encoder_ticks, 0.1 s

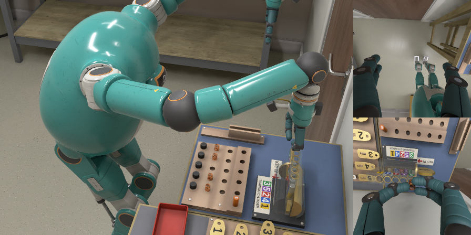R joints 123 65 -77 64 105 -105 -70, 596 -283 167, -1 4 -100, -15 99 4, 5, tips 0 -13 130, 12 7 130, -12 11 131. L joints 129 72 -75 91 -67 106 -38, 496 224 203, 0 0 -100, 0 -100 0, 126, tips 0 75 145, 12 -74 147, -12 -74 147. Torso joints 415. Base. Camera 492 -1180 974, -17 74 -65, 98 22 0
3445,2782,1172,2773,3240,855,1255,5,0,-13,130,12,7,130,-12,11,131,3517,2866,1191,3086,1289,3258,1613,126,0,75,145,12,-74,147,-12,-74,147,415,0,0,2048

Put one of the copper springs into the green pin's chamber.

3450,2780,1148,2771,3246,877,1251,3,0,-12,129,12,7,130,-12,9,130,3520,2867,1192,3085,1290,3259,1613,126,0,75,145,12,-74,147,-12,-74,147,414,0,0,2048
